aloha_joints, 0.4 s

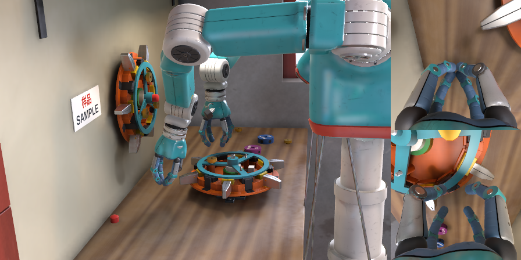R joints 72 48 -89 107 76 -69 123, 401 -179 117, 0 0 -100, 68 -73 0, 44, tips 0 -29 123, 29 0 123, 0 29 123, -28 0 123. L joints 92 19 -116 82 -101 46 -41, 495 62 85, 27 1 -96, -64 -75 -19, 6, tips 0 10 123, 8 0 123, 0 -10 123, -9 0 123. Torso joints 574. Base. Camera 98 1233 592, 24 -93 -29, -97 -24 -5
[1.599, 0.332, -2.030, 1.423, -1.769, 0.804, -0.718, 0.05, 0.000, 0.010, 0.123, 0.008, 0.000, 0.123, 0.000, -0.010, 0.123, -0.009, 0.000, 0.123, 1.249, 0.833, -1.559, 1.868, 1.330, -1.212, 2.152, 0.35, 0.000, -0.029, 0.123, 0.029, 0.000, 0.123, 0.000, 0.029, 0.123, -0.028, 0.000, 0.123, 0.574, 0.000, 0.000, 0.000]

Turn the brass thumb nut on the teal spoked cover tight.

[1.641, 0.294, -2.011, 1.498, -1.792, 0.847, -0.603, 0.00, 0.000, 0.002, 0.122, 0.001, 0.000, 0.122, 0.000, -0.002, 0.121, -0.002, 0.000, 0.121, 1.241, 0.929, -1.596, 1.887, 1.339, -1.158, 1.919, 0.34, 0.000, -0.029, 0.123, 0.028, 0.000, 0.123, 0.000, 0.029, 0.123, -0.029, 0.000, 0.123, 0.574, 0.000, 0.000, 0.000]
